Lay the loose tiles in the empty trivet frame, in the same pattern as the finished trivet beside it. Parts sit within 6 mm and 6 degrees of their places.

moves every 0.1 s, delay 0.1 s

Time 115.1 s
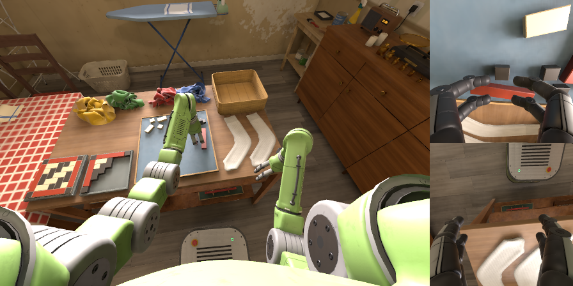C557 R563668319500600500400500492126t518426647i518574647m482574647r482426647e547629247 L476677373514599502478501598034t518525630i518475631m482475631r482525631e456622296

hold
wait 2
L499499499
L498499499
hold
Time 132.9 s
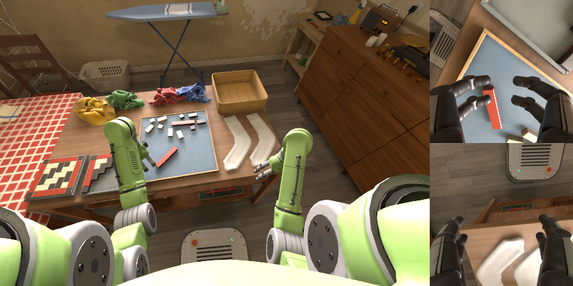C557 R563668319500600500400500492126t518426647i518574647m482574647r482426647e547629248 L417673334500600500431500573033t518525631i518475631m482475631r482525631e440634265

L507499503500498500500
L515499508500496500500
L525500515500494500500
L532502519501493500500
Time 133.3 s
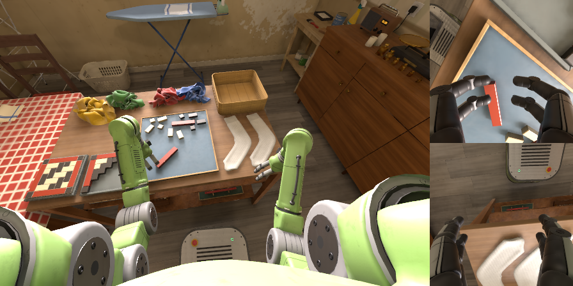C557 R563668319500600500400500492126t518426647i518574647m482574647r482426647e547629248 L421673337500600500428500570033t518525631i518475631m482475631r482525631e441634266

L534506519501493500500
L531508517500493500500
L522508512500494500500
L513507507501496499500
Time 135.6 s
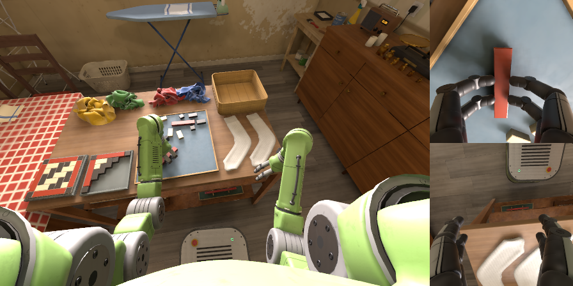C557 R563668319500600500400500492126t518426647i518574647m482574647r482426647e547629248 L437681346500600500420500560020t518519630i518482630m482482630r482519631e445637272

L499486499i500506497m500506497r500493497
L493479495500503500500t500497498i500507496m500507496r500492496
L485478490500507500500t500496498i500508496m500508496r500491496
L474484483500512500500i500509496m500509496
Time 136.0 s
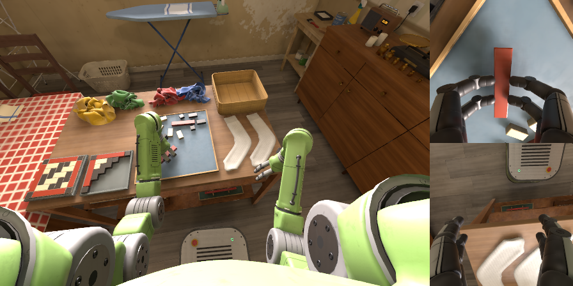C557 R563668319500600500400500492126t518426647i518574647m482574647r482426647e547629247 L436677345500600500421500561020t518519630i518483630m482482630r482519631e445635272

L465492477500514500500t500495498r500489495
L458498473499515500500
L453500471499515500500t500495497
L452500469500515500500i500509495
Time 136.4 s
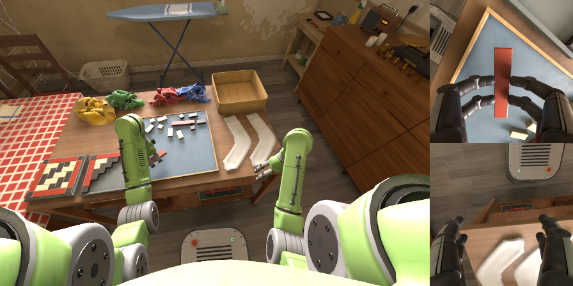C557 R563668319500600500400500492126t518426647i518574647m482574647r482426647e547629248 L422672337500600501434500575020t518519630i518483631m482483630r482519631e441634266

L452499469500515500500
L452499469499515501500
L452500469499515501500
L452500469500514501500
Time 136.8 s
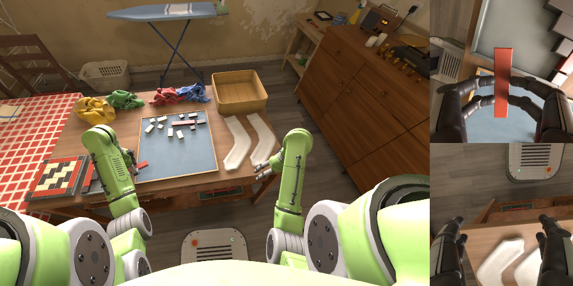C557 R563668319500600500400500492126t518426647i518574647m482574647r482426647e547629248 L401672324501600500453500588020t518519630i518483631m482482631r482519631e437632260

L453500470500514501500
L459500474500514501500
L466500479500514501500
L477500485500511501500
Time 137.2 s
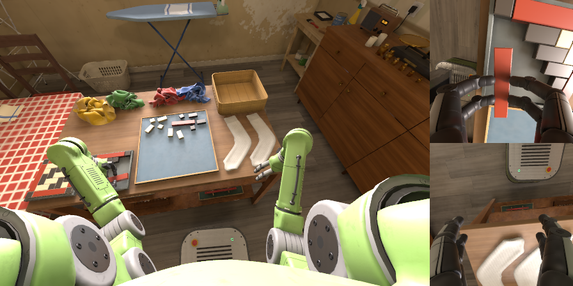C557 R563668319500600500400500492126t518426647i518574647m482574647r482426647e547629248 L382673312501600501472500596020t518519630i518483631m482482631r482519631e432631257

L487500490499507501500
L495500495
hold
hold
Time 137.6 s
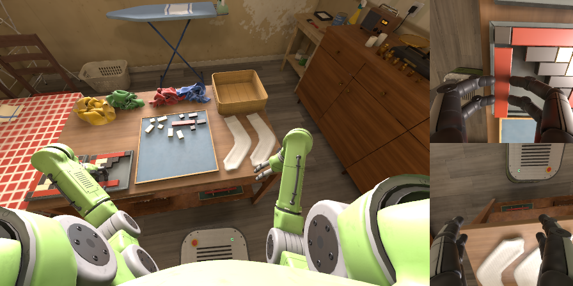C557 R563668319500600500400500492126t518426647i518574647m482574647r482426647e547629248 L375673307500600500484500599020t518519630i518483631m482482631r482519631e430630257

hold
hold
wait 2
L500501500
L500504501
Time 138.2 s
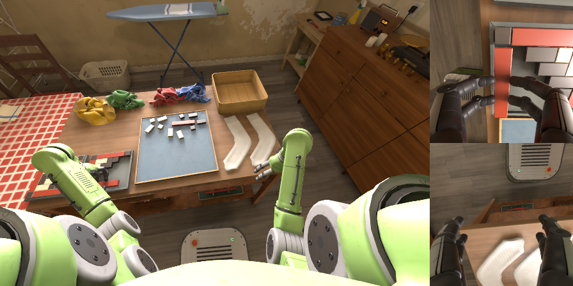C557 R563668319500600500400500492126t518426647i518574647m482574647r482426647e547629248 L375673307500600500484500599020t518519630i518483631m482482631r482519631e430630257

L500507501
L500509500
L500509499
L500507498
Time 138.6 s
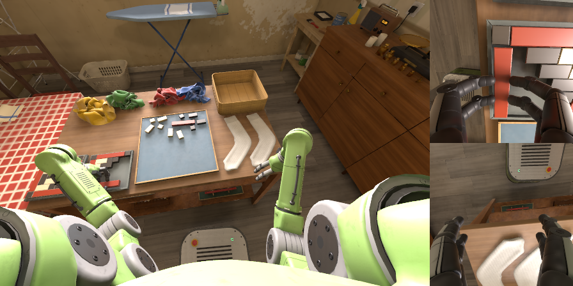C557 R563668319500600500400500492126t518426647i518574647m482574647r482426647e547629248 L374677308500600500484500599020t518519630i518483631m482482631r482519631e430631257

L499504496
L497502495t500496498i500507497m500507497r500492496
L498500496t500499499i500503499m500502499r500497499
L500500498t500501500i500499500m500499500r500501500
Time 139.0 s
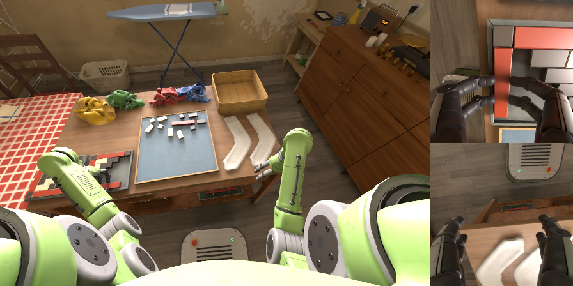C557 R563668319500600500400500492126t518426647i518574647m482574647r482426647e547629248 L374679307500600500484500599020t518519630i518483631m482482631r482519631e430632257

Lt500502500
Lt500503500i500497500m500497500r500503500
Lt500503500i500497500m500497500r500503500
Lt500503500i500495500m500496500r500504500
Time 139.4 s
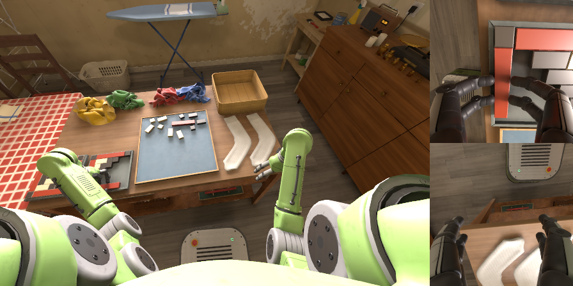C557 R563668319500600500400500492126t518426647i518574647m482574647r482426647e547629248 L373679307500600500484500599024t518521630i518481631m482481631r482520631e430632257

L500499499t500501500m500497500
hold
L500498499t500501501i500498500m500498500
L501493499t500502501i500498500m500497500r500502500
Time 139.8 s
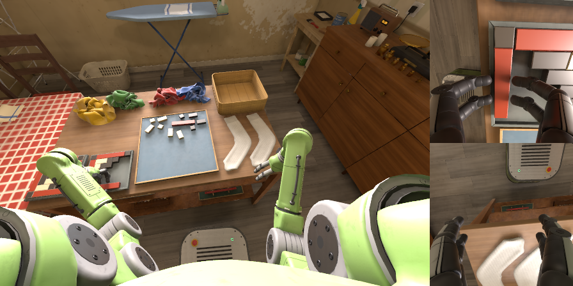C557 R563668319500600500400500492126t518426647i518574647m482574647r482426647e547629248 L373679306500600500484500599030t518523630i518477631m482477631r482523631e430632257

L501487499t500502500
L501483500
L500483499
L500489499
